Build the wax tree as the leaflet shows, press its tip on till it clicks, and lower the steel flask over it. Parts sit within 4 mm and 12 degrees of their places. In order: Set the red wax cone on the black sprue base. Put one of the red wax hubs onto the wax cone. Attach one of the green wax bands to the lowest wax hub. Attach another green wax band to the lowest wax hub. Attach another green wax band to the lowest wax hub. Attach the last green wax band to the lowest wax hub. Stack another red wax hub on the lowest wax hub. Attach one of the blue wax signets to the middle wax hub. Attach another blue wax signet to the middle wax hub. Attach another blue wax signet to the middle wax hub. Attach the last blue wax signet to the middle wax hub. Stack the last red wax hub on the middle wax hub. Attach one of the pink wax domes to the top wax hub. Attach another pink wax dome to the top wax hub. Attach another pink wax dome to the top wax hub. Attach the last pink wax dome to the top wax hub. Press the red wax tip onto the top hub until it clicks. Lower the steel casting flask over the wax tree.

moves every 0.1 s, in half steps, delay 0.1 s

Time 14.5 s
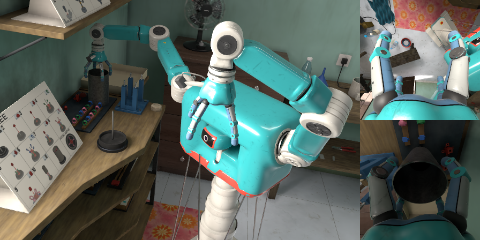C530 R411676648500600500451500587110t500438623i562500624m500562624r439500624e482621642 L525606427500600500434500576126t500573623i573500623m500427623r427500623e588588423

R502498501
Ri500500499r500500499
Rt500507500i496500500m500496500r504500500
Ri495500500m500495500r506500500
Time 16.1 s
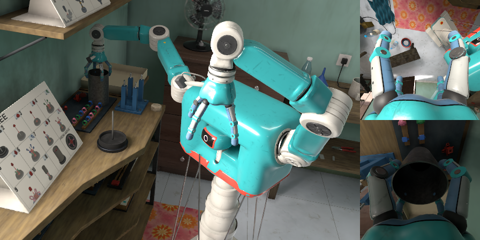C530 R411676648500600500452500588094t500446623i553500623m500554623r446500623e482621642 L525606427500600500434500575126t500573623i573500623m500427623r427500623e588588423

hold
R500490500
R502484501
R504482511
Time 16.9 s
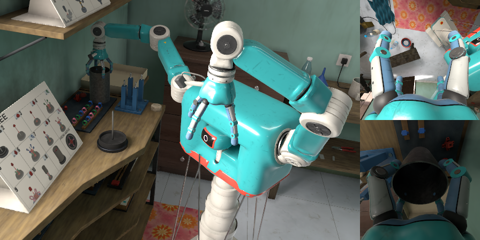C530 R412674654500600500451500587094t500446623i553500623m500554623r446500623e483620642 L525606428500600500434500575126t500573623i573500623m500427623r427500623e588588423

R506494515
hold
R502494501
hold
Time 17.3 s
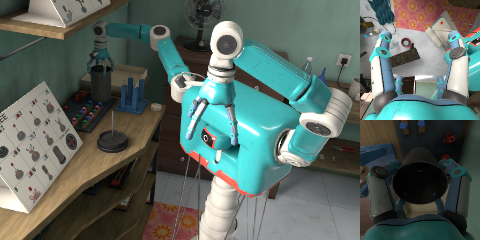C530 R412674656500600500451500587094t500446623i553500623m500554623r446500623e484620642 L525606428500600500434500575126t500573623i573500623m500427623r427500623e588588423

hold
hold
hold
hold
R504490498
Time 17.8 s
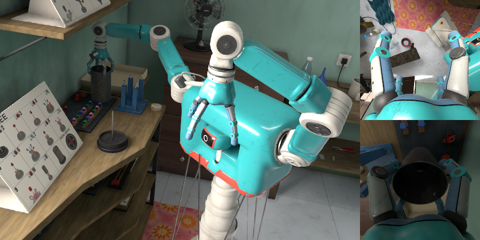C530 R412675656500600500451500587094t500446623i553500623m500554623r446500623e483620642 L525606428500600500434500575126t500573623i573500623m500427623r427500623e588588423

hold
hold
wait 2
R502496501
R502500501
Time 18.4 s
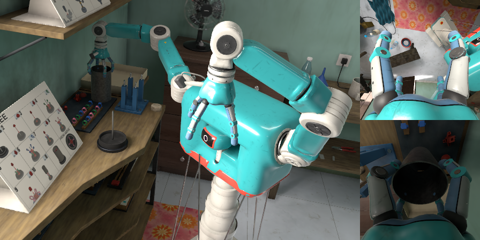C530 R413674655500600500451500587094t500446623i553500623m500554623r446500623e484620642 L525606428500600500434500575126t500573623i573500623m500427623r427500623e588588423

R501502498
R501500498
R501500498
R503500500
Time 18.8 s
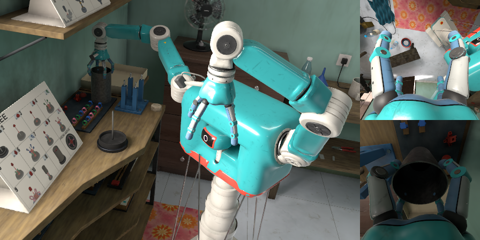C530 R413676656500600500451500587094t500446623i553500623m500554623r446500623e484621642 L525606428500600500434500575126t500573623i573500623m500427623r427500623e588588423

R502492501
hold
Ri459501491r542501491
R503492500i459501491r542501491
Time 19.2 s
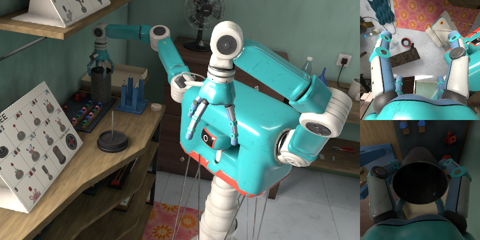C530 R413676655500600500451500587094t500446623i553500623m500554623r446500623e484621642 L525606428500600500434500575126t500573623i573500623m500427623r427500623e588588423

Ri459501491r542501491
Ri459501491r542501491
R503498500t500523498i464501494m500464494r536501494
Rt500510500i484501500m500484500r516501500
Rt500499500i501500500m500501500r499500500
Rt500498500i502500500m500502500r498500500
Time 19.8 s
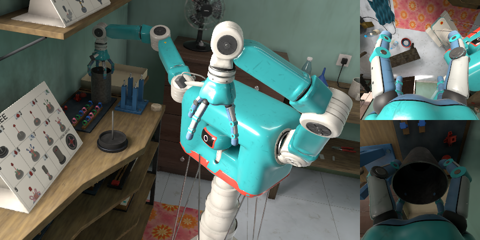C530 R413676655500600500451500587095t500446623i554500623m500555623r445500623e484621642 L525606427500600500434500575126t500573623i573500623m500427623r427500623e588588423

Rt500497500i503500500m500503500r497500500
Rt500496500i503500500m500503500r497500500
Rt500493500i508500500m500507500r493500500
Ri506500500m500505500r495500500
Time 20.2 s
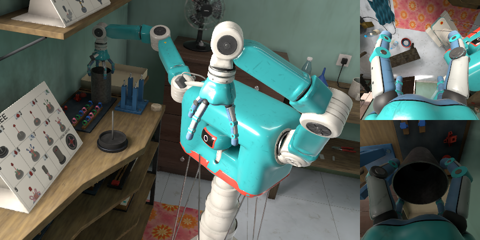C530 R413676655500600500451500587102t500442623i557500623m500558623r442500623e484621642 L525606427500600500434500575126t500573623i573500623m500427623r427500623e588588423

Rt500497500
hold
hold
hold
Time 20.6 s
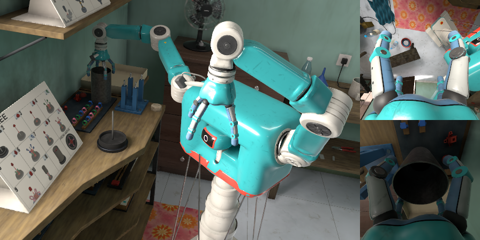C530 R413676655500600500451500587112t500437623i563500623m500562623r438500623e484621642 L525606427500600500434500575126t500573623i573500623m500427623r427500623e588588423

hold
hold
hold
hold
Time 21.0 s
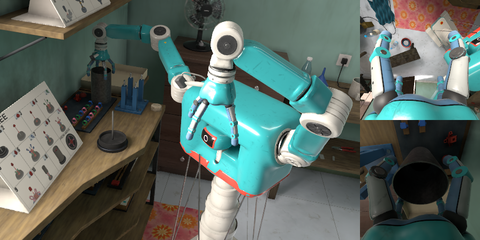C530 R413676655500600500451500587112t500437623i563500623m500562623r438500623e484621642 L525606427500600500434500575126t500573623i573500623m500427623r427500623e588588423

R499498502
hold
hold
hold
